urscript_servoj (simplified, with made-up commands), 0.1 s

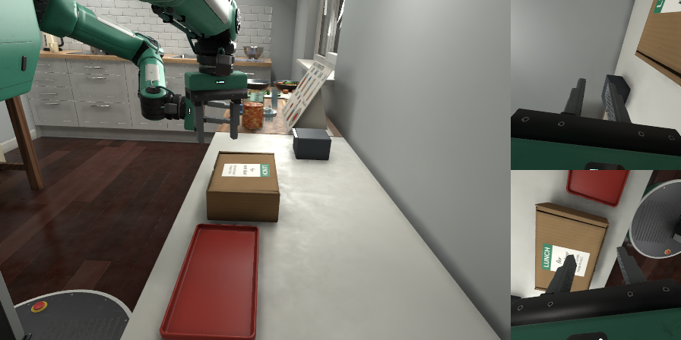R joints 95 25 -102 103 -88 79 -31, 545 -54 190, 1 0 -100, -95 -31 -1, 60. L joints 59 52 -99 126 -35 -72 14, 579 186 173, 99 -11 -10, -10 1 -100, 30. Torso joints 678. Base. Camera 546 -657 383, 12 90 -41, 99 -11 4
right: servoj([1.6620, 0.4443, -1.7792, 1.8036, -1.5399, 1.3875, -0.5378])
right: rq_move(117)
left: servoj([1.0267, 0.9152, -1.7291, 2.1935, -0.6143, -1.2611, 0.2359])
left: rq_move(186)
set_torso([0.678])
set_base([0.000, 0.000, 0.0000])

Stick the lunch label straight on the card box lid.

halt
